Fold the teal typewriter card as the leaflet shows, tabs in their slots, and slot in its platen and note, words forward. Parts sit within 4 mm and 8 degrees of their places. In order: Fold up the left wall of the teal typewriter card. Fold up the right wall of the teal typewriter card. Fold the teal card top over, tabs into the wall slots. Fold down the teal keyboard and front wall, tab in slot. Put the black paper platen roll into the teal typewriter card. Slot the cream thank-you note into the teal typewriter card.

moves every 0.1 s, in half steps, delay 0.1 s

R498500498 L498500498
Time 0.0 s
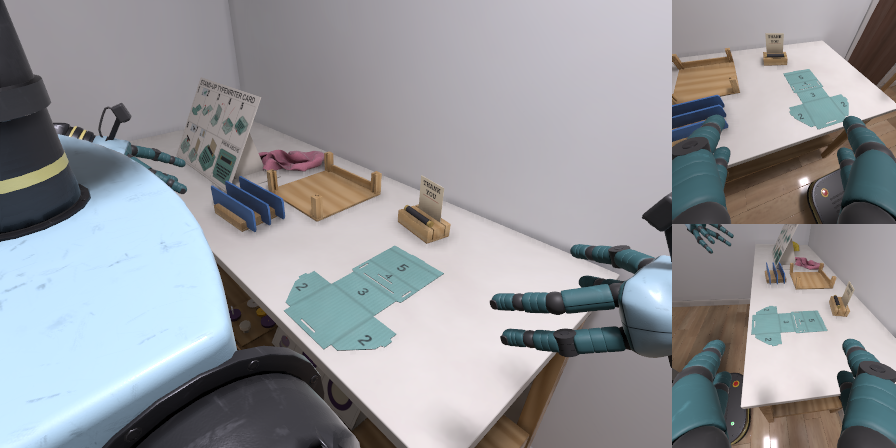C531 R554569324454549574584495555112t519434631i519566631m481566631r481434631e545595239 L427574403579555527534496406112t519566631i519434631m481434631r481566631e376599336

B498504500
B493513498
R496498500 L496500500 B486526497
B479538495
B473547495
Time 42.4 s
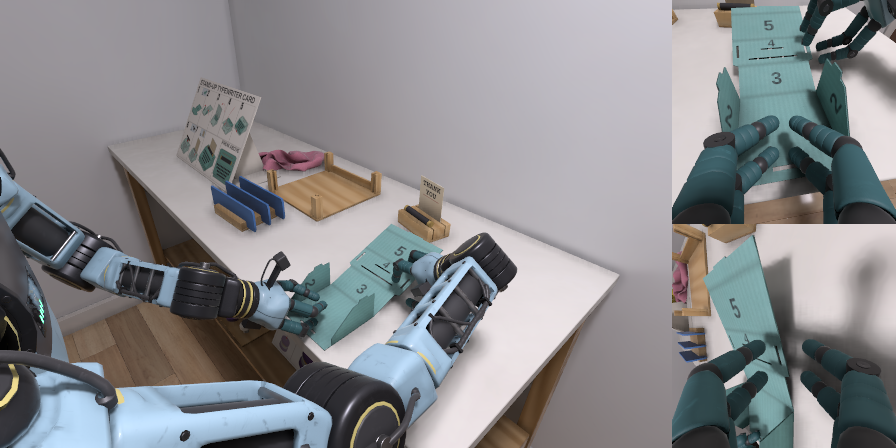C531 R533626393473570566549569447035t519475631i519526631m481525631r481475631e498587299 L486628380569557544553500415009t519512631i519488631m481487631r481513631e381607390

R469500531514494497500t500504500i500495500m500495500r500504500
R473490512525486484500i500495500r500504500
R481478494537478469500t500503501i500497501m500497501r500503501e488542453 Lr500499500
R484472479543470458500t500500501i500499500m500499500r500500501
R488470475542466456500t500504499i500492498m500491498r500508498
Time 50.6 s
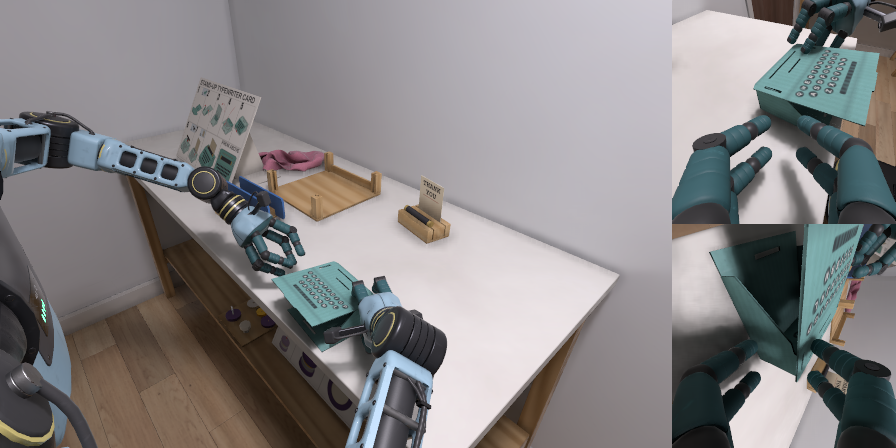C531 R513622373487555582482417553051t519467631i519534631m481533631r481467631e489602258 L474618404572559464456500410025t519520631i519480631m481480631r481521631e361562425

R502500500i500496500
R502500502
hold
R500500500
hold
hold
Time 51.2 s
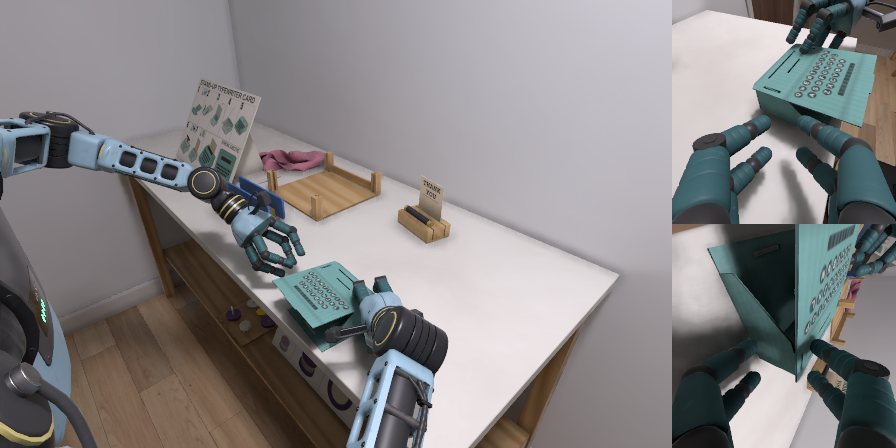C531 R513623373487555582482417553050t519467631i519533631m481533631r481467631e489602258 L474618404572559464456500410025t519520631i519480631m481480631r481521631e361562425

hold
hold
R502500500
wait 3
Ri500496499
hold
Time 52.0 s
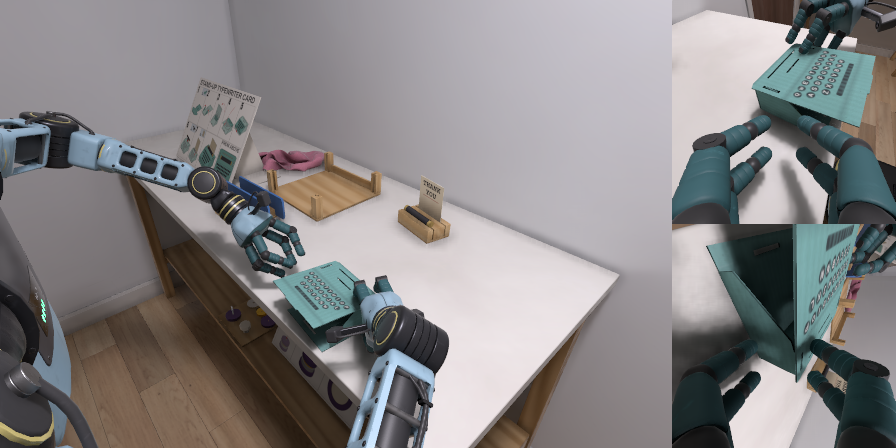C531 R513623373487555582482417553050t519467631i519533631m481533631r481467631e490602258 L474618404572559464456500410025t519520631i519480631m481480631r481521631e361562425

hold
hold
R500500498503500494500i500497500
R500502498507500489500
R500504498511500485500
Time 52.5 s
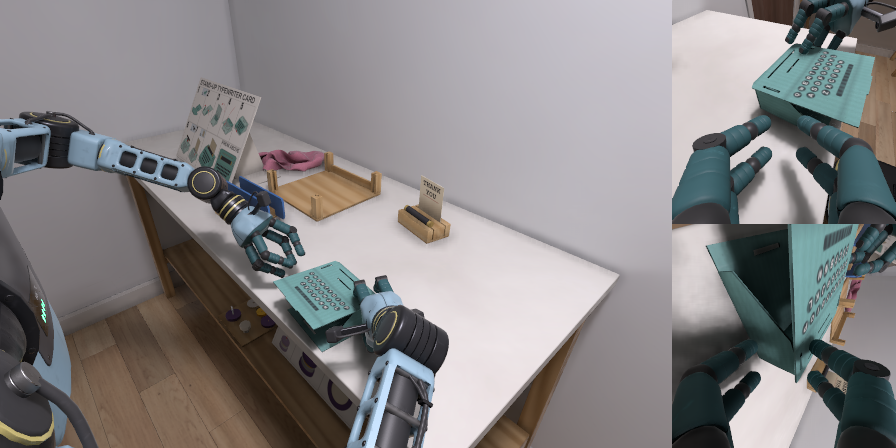C531 R513623374487555583482417553050t519467631i519532631m481533631r481467631e489602258 L474618404572559464456500410025t519520631i519480631m481480631r481521631e361562425

R500506498511500483500i500497500
R500514498509500487500
R500522498
R500522498
R498518500500500498500i500493500
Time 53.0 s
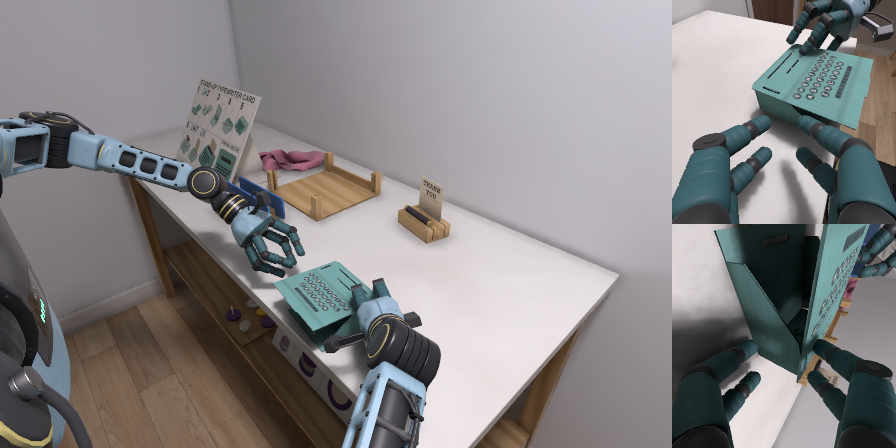C531 R514624373492550586474415547054t519467631i519537631m481533631r481467631e487604256 L474618404572559464456500410025t519520631i519480631m481480631r481521631e361562425

R498512500i500491500
Ri500489500
Ri500488499
R498506502t500496501i500486499
R498496502i500485499
R498484502t499495501i500484499
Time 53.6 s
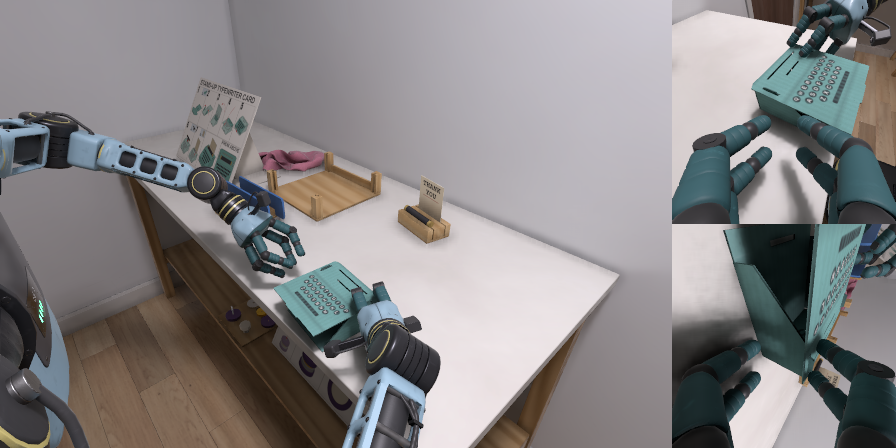C531 R514625373492550586474415546053t519469631i519538631m481533631r481467631e487604256 L474618404572559464456500410025t519520631i519480631m481480631r481521631e362562425

R498476502i500484499
R500474500t500499500i500486498
R500480498t500502499
Ri500495499
Ri500504501
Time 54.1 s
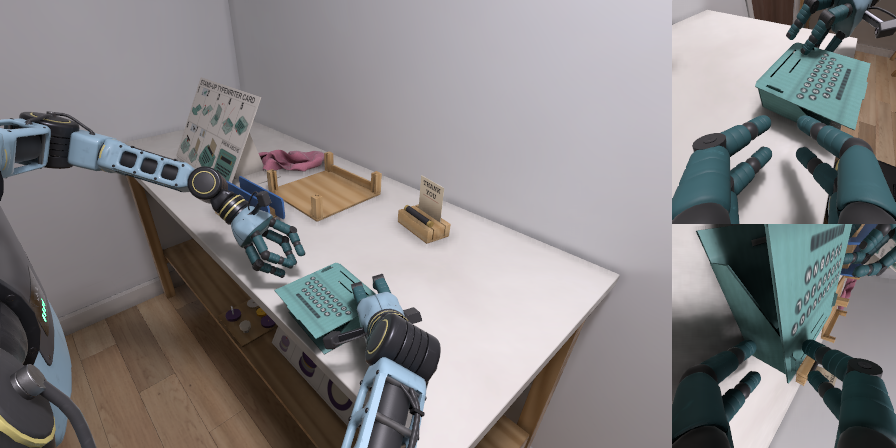C531 R514621374492550586474416547042t518465631i519524630m481533631r481467631e488603256 L474618404572559464456500410025t519520631i519480631m481480631r481521631e361562425

R498496498i500509501
Ri500509501
Ri500507500
R495500486500506502500i500504500
R487502465501518508500
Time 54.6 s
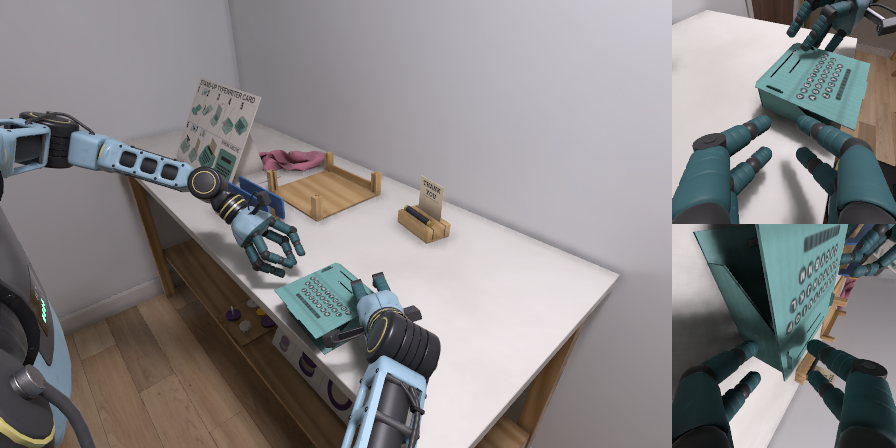C531 R513620374493550586474416547048t518467631i519532631m481533631r481467631e488603256 L474618404572559464456500410025t519520631i519480631m481480631r481521631e361562425

R482508457503522510500
R485516467503518508500
R492522483
R497522494
R500520498
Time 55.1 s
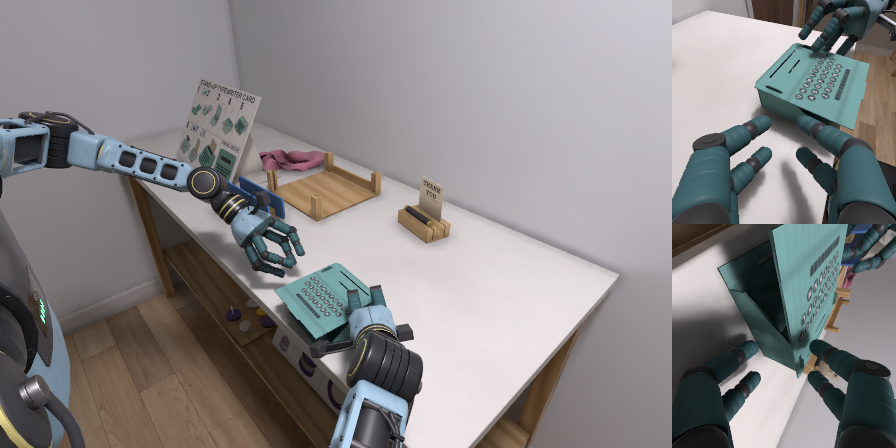C531 R511623368500549587483414549050t518467631i519533631m481533631r481467631e483604249 L474618404572559464456500410025t519520631i519480631m481480631r481521631e361562425

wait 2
Ri500496500
Ri500495501
Rt501499501
R498498500i500494501
R498488500i500493500
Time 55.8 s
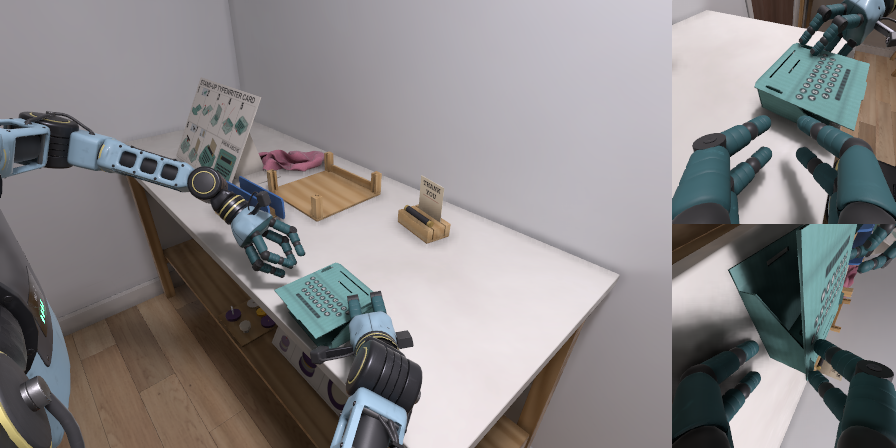C531 R512625368499549587483414548053t518468631i519537631m481533631r481467631e483604249 L474618404572559464456500410025t519520631i519480631m481480631r481521631e362562425

R498480500i500493500
R500474500i500493499
R500476500
R498482498i500501500
Ri500503500
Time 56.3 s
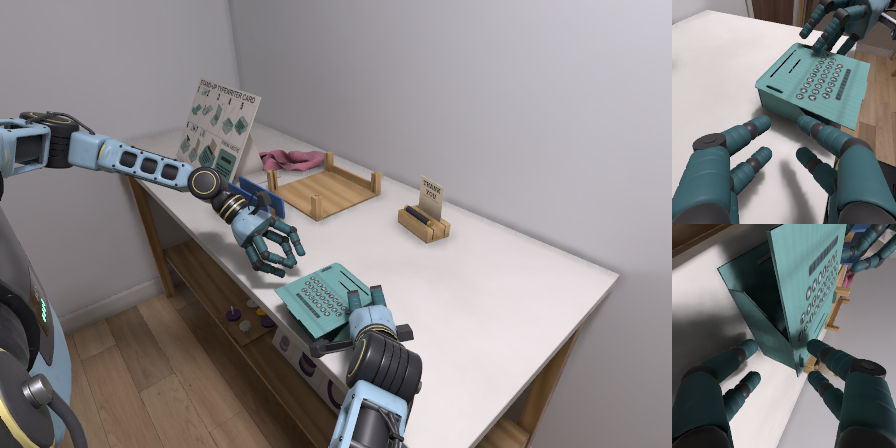C531 R512621368500549587483414549047t519467632i519530631m481533631r481467631e483604249 L474618404572559464456500410025t519520631i519480631m481480631r481521631e361562425

hold
hold
hold
R505492492i500501500 L519468488498508504500t500508500i500492500m500492500r500508500
R512486479 L542440476499516510500
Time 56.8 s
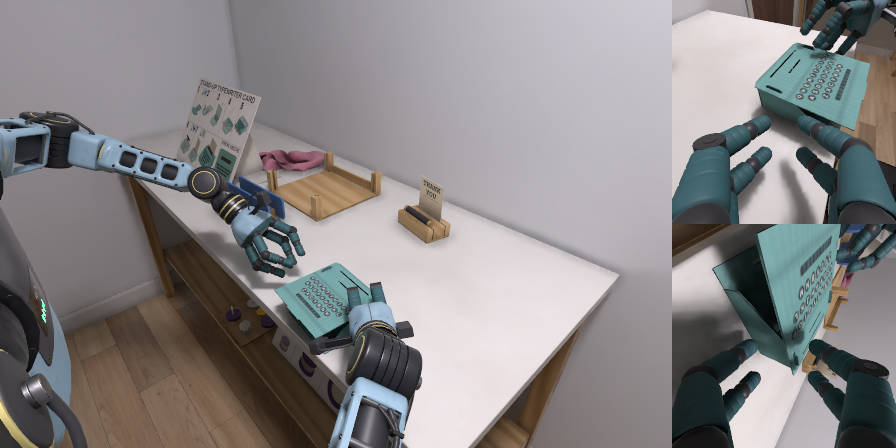C531 R511620368500549587483414549049t519467632i519532631m481533631r481467631e484604249 L474617404572559464455500411027t519522631i519478631m481478631r481522631e362562425

R532488453 L569428460497522514500t500507500
R546492432498500504500t499506500i500494500m500494500r500506500 L586438448497524516500
R537494437497500532500t499512500i500488500m500488500r500512500 L597452441497526516500
R514492455492500565500t500513499i500488500m500488500r500512500 L601464437497526516500e641494486
R494492474490500591500t500513499i500488500m500488500r500512500 L603476433497526516500e646492473
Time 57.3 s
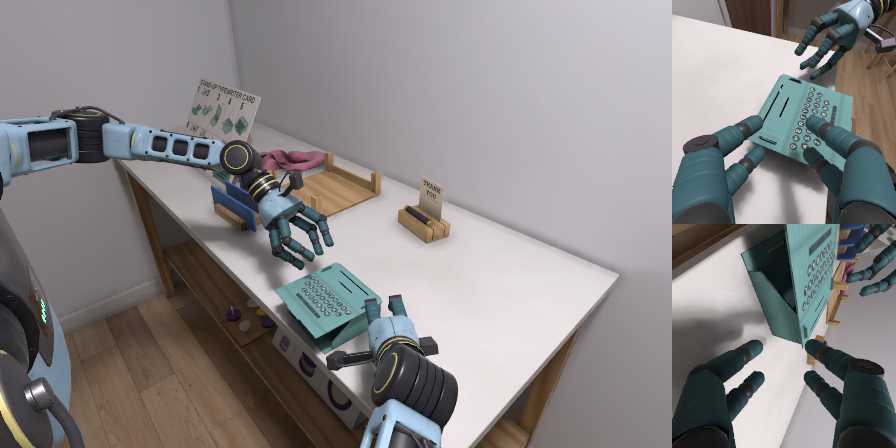C531 R518619358496550586490414550035t518474632i519526631m481527631r481473631e486599243 L489607395560565452442493419041t519529631i519472631m481472631r481529631e378560426

R484490483487498604500t500506500i500495500m500494500r500507500 L602486431497524516500
R481490486487498608500t500505500i500495500m500494500r500505500 L598502427497524516500
R479490486487498608500t500501500i500499500m500498500r500501500 L590514428499522516500
R479490484487498608500t500505498i500491497m500491497r500508497 L564528446501516510500
R477492486485500608500t500501500i500497500m500498500r500503500 L536538471
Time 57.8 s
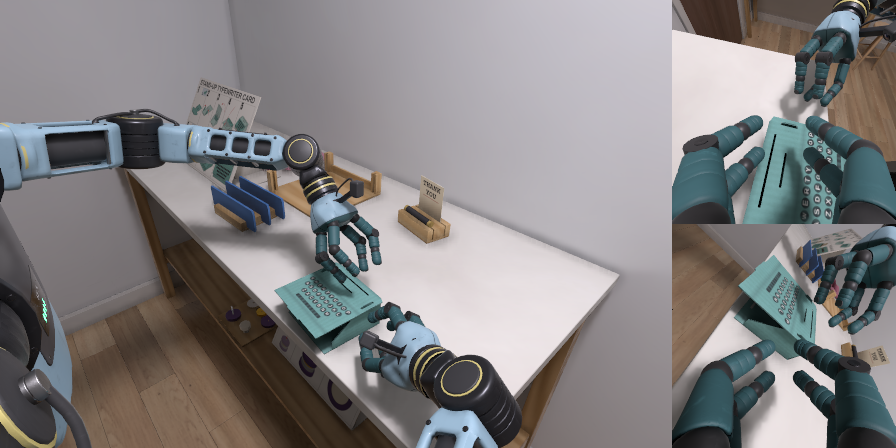C531 R514617354461542582547433557017t519484631i519517631m481517631r481483631e490599247 L509606381542570442430483430041t519529631i519472631m481472631r481529631e407560418

R473494490477508606500t500504499i500493498m500493498r500507498 L511540491
R466498499465516603500t500508497i500489496m500489495r500511496 L498536500
R464502501455520602500t500499501i500502501m500501501r500498501 L494526501
R462504501451520601500 L494520497
R462504501449522601500m500507503r500493503 L494514497500500500500
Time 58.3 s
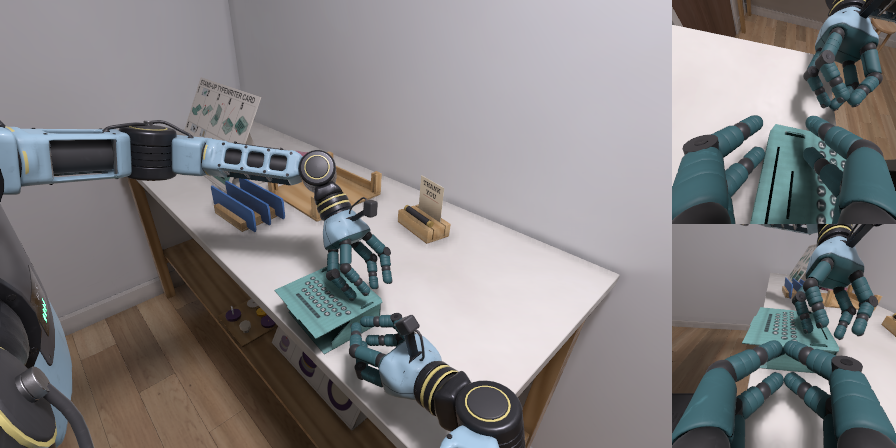C531 R508616353444522580581496558004t519489630i519509629m481509629r481490629e489600251 L512613379540570441429483432041t519529631i519472631m481472631r481529631e414564412

R462504501449522601500 L494512497
R462504503449522601500t500499500
R464504501452522597500
R474502502466516569500
Lr500501501
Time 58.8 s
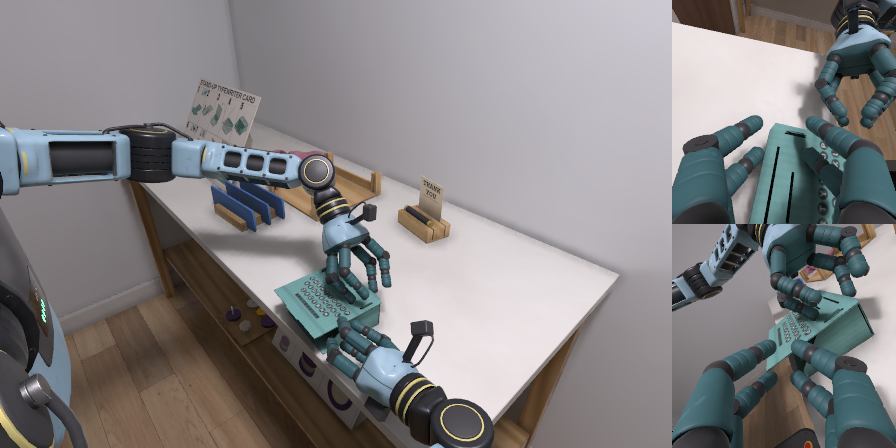C531 R501617353445511583563571532014t519485631i519515631m481514631r481485631e485601247 L511615379539570441429482432041t519529631i519472631m481471631r481528630e414565412

R494500501493502515500
R496500500498500504500
hold
Lr500502501
hold
hold
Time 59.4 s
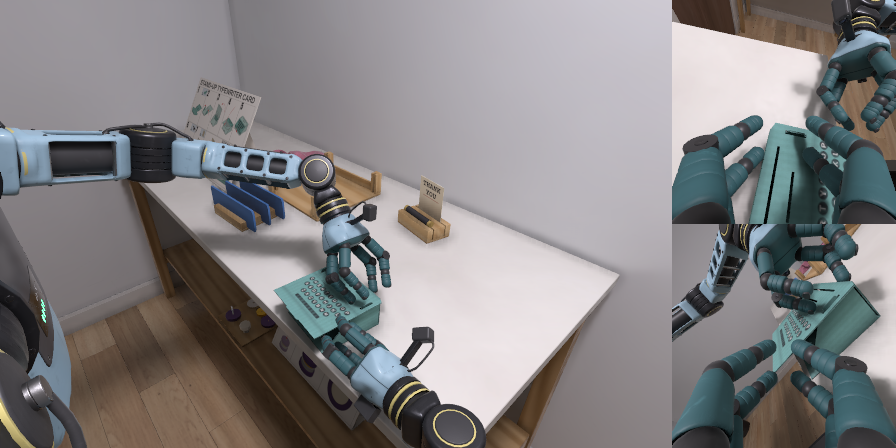C531 R500617354445510583558576529014t519485631i519515631m481514631r481485631e485602247 L511614379539570441429482432041t519529631i519472631m481471631r481528631e414565412

R498498500
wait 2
R483498516500502500500
R468498529
R463498535
R469498533503502494500 Lr500503501
R480494522521500462500
R485492509540496430500e486508501
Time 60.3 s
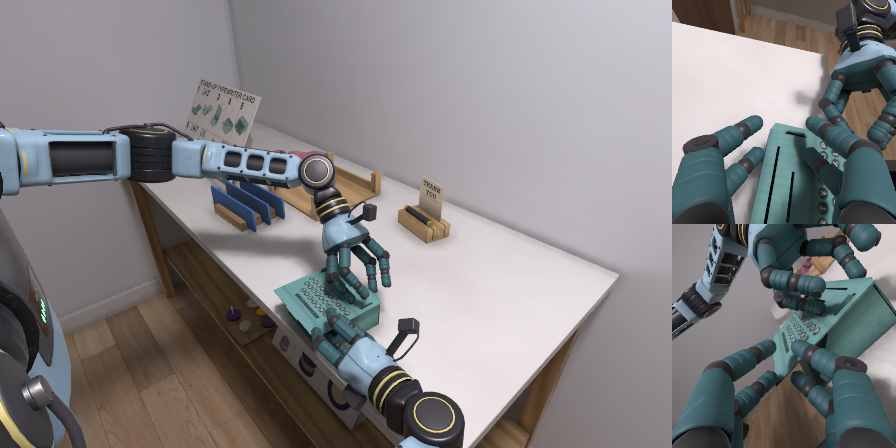C531 R495617359446510584560575529014t519485631i519515631m481514631r481485631e483603249 L511614379539570441429482432041t519529631i519472631m481471631r481528631e414565412

R488494501545496420500e484508497
R490498497542496428500e484508495
R494502499535496439500
R496504500533498443500r500501500
R498504502529498445500
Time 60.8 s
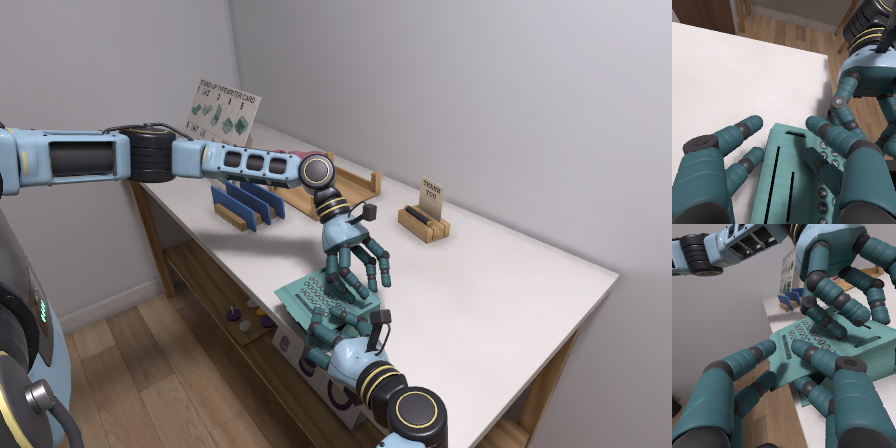C531 R493616359449512585583532545014t519485631i519515631m481515631r481484631e480605248 L511614379539570441429482432041t519529631i519472631m481471631r481528631e414565412

R500504504528500449500
R503502506524500456500m500501500r500503499 Lr500504501
R506502505521500464500r500504499
R507500507516500473500m500503501 Lr500505501
R509498507512500479500m500504501r500505499 Lr500506501
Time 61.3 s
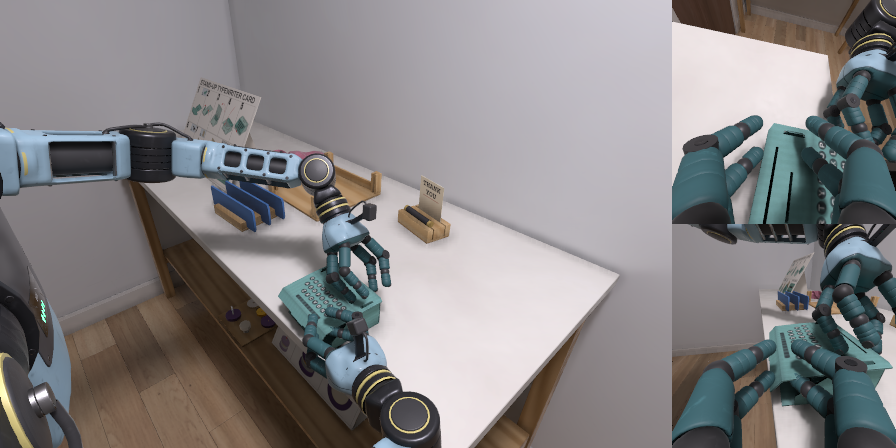C531 R493618360452512587587495549014t519485631i519515631m481512630r481483632e477606248 L511614379539570441429482432041t519529631i519472631m481470631r481527631e414565412

R507498507
R506496505505502490500m500506502r500506499 Lm500504500r500507501
R505496506m500507502
Rm500508502r500507498 Lm500507500
R502496504502500498500m500509502
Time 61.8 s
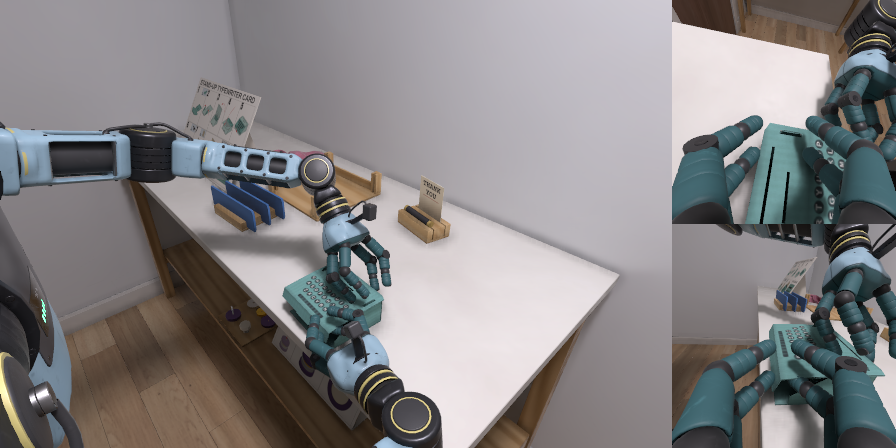C531 R494618360454512588586484548014t519485631i519515631m481511630r481483632e477607249 L512614379540570441429483432041t519529631i519472631m481467631r481528631e414564412

Rm500510503r500507498 Lm500509500
Rr500507498 Lr500507501
Rm500511503 Lm500510499
R505496506m500511503r500508498 Lm500511499
R511496511m500512503 Lm500511498
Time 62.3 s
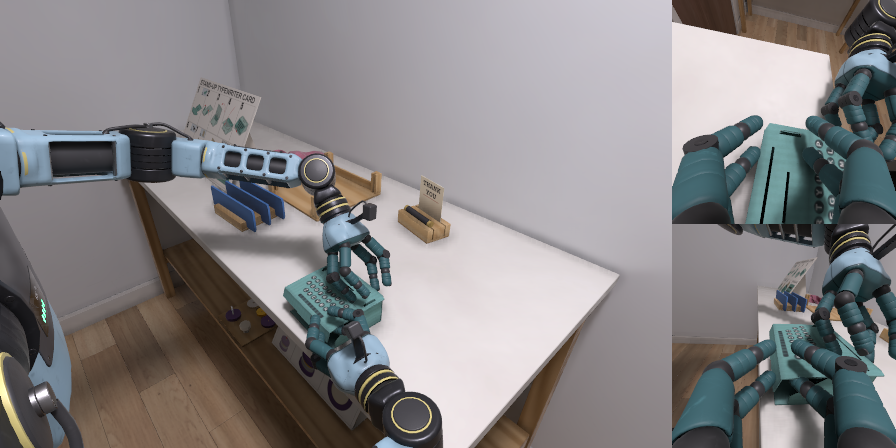C531 R495619360453512588586484548014t519485631i519515631m481512630r481484631e477607249 L512614379540570441429483431041t519529631i519472631m481467632r481528631e414564412

R513496513 Lm500512498
Rm500512502 Lm500513498
Rr500510497 Lm500513498
R503496506 Lm500514497r500507501
Rm500506501r500511496
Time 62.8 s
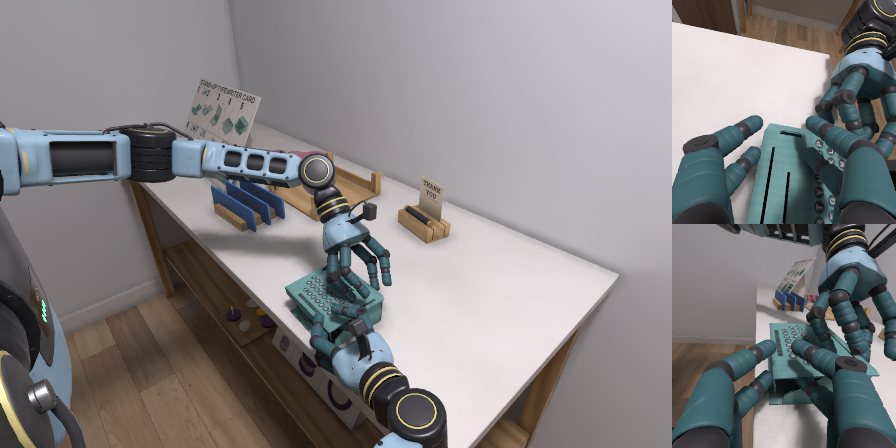C531 R496619362453512588586484548014t519485631i519515631m481518632r481482632e478607251 L512615379540570441429483432041t519529631i519472631m481468632r481528631e414564412

Rm500505501r500512496 Lm500515497r500508501
Rm500504501 Lm500515497
Rr500513496 Lm500515497
Rm500503501 Lm500516497r500507501
Rm500502501r500513495
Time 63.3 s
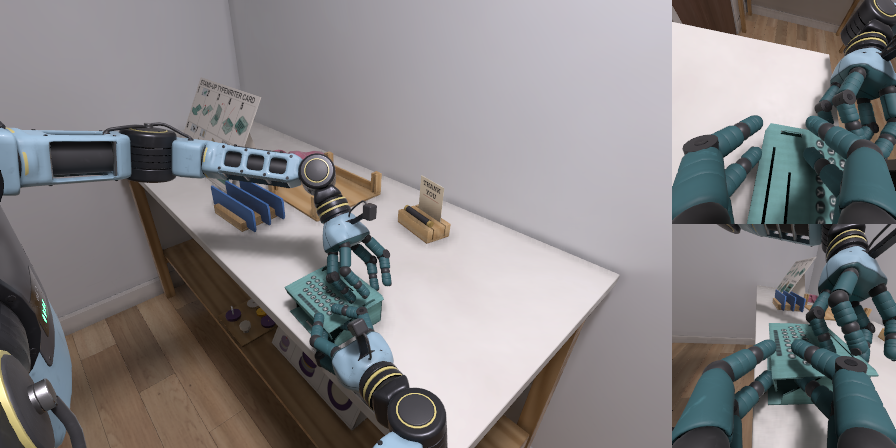C531 R496619362453512588586484548014t519485631i519515631m481518632r481483632e478607251 L512615379540570441429483432041t519529631i519472631m481469631r481529631e414564412

Rm500502501r500514495 Lm500516497
Rt500497500i500503500m500505501r500510496 Lm500516497
R500496502r500510496
R496496498t500494500i500506500m500509500r500507496 Lm500516496r500505501
R494496497t500495500i500506500m500511500r500505496 Lm500516496
